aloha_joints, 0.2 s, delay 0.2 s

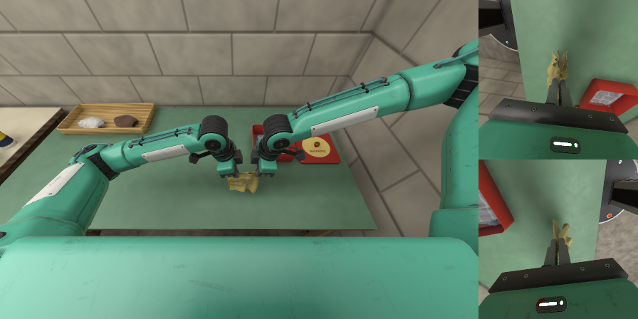R joints 105 30 -118 126 87 -58 3, 422 -68 169, 1 15 -99, -100 0 -1, 4. L joints 60 28 -71 124 70 -93 -1, 419 13 170, 0 -25 -97, 100 0 0, 4. Torso joints 685. Base. Head 0 54. Camera 128 0 666, 58 0 -81, 0 -100 0
[1.050, 0.486, -1.242, 2.164, 1.222, -1.619, -0.022, 0.04, 1.825, 0.532, -2.054, 2.205, 1.521, -1.015, 0.059, 0.04, 0.685, 0.000, 0.000, 0.000, 0.002, 0.948]

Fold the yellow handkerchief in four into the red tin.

[1.050, 0.478, -1.239, 2.147, 1.230, -1.616, -0.028, 0.05, 1.828, 0.539, -2.057, 2.194, 1.541, -1.018, 0.034, 0.05, 0.686, 0.000, 0.000, 0.000, 0.003, 0.948]
